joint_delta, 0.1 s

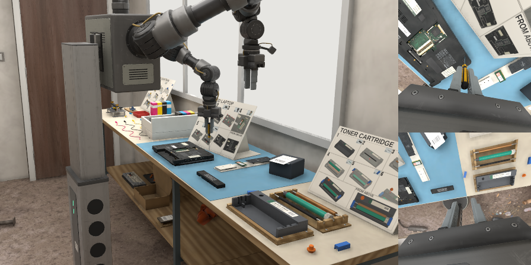R joints 128 40 -124 123 -69 20 -12, 448 -291 1242, 0 0 -100, -1 -100 0, 30. L joints 82 19 -116 77 -61 -2 11, 555 199 953, 0 0 -100, 66 -75 0, 14. Torso joints 931. Base. Camera -499 -1609 1457, 47 85 -24, 88 -48 0

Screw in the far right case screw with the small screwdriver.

R499498500497500501498500 L503503485503520506422486 B500500500
